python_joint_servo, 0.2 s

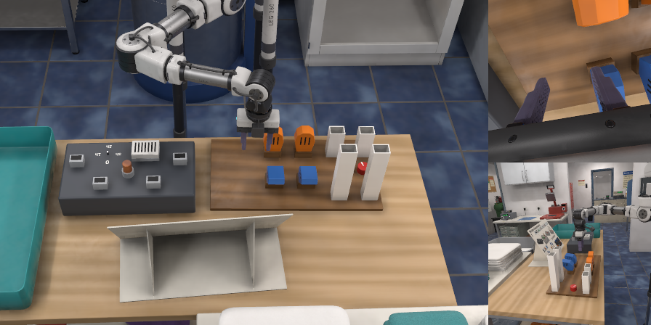R joints 50 90 -86 119 91 -94 73, 662 70 123, 0 0 -100, 7 100 0, 56. Torso joints 683. Base. Camera 1937 -79 1541, -65 6 -76, 6 100 3
arm.servo_j([0.866, 1.566, -1.505, 2.069, 1.594, -1.634, 1.273])
arm.gripper.move(0.056)
torso.move(0.683)
base.move(0.000, 0.000, 0.000)

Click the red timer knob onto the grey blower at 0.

arm.servo_j([0.717, 1.568, -1.521, 2.016, 1.592, -1.617, 1.384])
torso.move(0.680)
